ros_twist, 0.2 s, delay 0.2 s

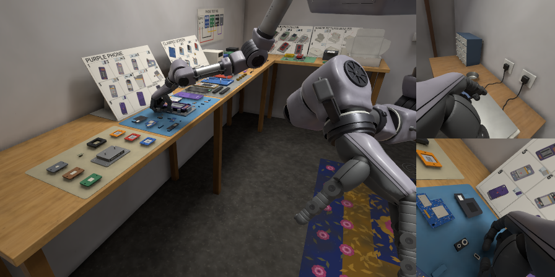R 469 -534 11, -7 -4 -100, 90 -44 -4, 2, tips 15 34 108, 22 59 110, 5 43 74, -11 40 66, -27 38 59. L 386 430 206, 60 28 -75, 47 -88 5, 96, tips 15 12 123, 26 -105 124, 5 -106 125, -16 -106 122, -40 -102 103. Base. Camera 609 565 457, -28 -83 -48, -95 32 -1

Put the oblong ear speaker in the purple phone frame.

right_twist: {linear: {x: -0.002, y: 0.002, z: -0.012}, angular: {x: 0.00, y: 0.00, z: 0.00}}
right_gripper: {position: 0.002}
right_thumb: {thumb_x: 0.000, thumb_y: 0.000, thumb_z: 0.000}
right_index: {index_x: 0.000, index_y: 0.000, index_z: 0.000}
right_middle: {middle_x: 0.000, middle_y: 0.000, middle_z: 0.000}
right_ring: {ring_x: 0.000, ring_y: 0.000, ring_z: 0.000}
right_little: {little_x: 0.000, little_y: 0.000, little_z: 0.000}
left_twist: {linear: {x: 0.000, y: 0.000, z: 0.000}, angular: {x: 0.00, y: 0.00, z: 0.00}}
left_gripper: {position: 0.096}
left_thumb: {thumb_x: 0.000, thumb_y: 0.000, thumb_z: 0.000}
left_index: {index_x: 0.000, index_y: 0.000, index_z: 0.000}
left_middle: {middle_x: 0.000, middle_y: 0.000, middle_z: 0.000}
left_ring: {ring_x: 0.000, ring_y: 0.000, ring_z: 0.000}
left_little: {little_x: 0.000, little_y: 0.000, little_z: 0.000}
cmd_vel: {linear: {x: 0.000, y: 0.000}, angular: {z: 0.00}}
